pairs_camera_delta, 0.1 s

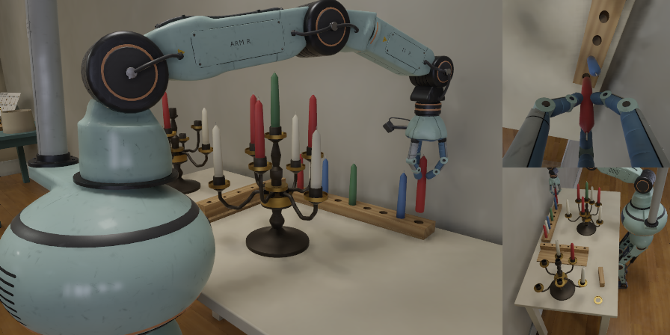R 437 14 982, 4 97 26, 87 -16 47, 14, tips 0 -14 146, 13 8 146, -13 7 146. Base. Camera 1172, -3 -96 -26

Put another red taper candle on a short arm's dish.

position x=+0 y=-2 z=-1 grip=-14 thumb thumb_x=+0 thumb_y=+8 thumb_z=-3 index index_x=-9 index_y=-6 index_z=-5 middle middle_x=+8 middle_y=-4 middle_z=-5 | base forward=+0 left=+0 turn_left=+0.0
